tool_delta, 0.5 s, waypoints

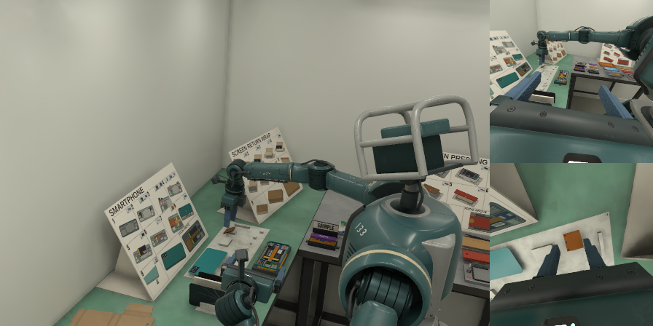R -3 882 1680, -7 100 5, 37 -2 93, 45. L 72 682 1076, 27 10 96, 96 10 -28, 110. Base. Camera 936, 2 36 93, 100 -6 0

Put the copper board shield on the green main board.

R505503514501500494500 L500500500 B500500500
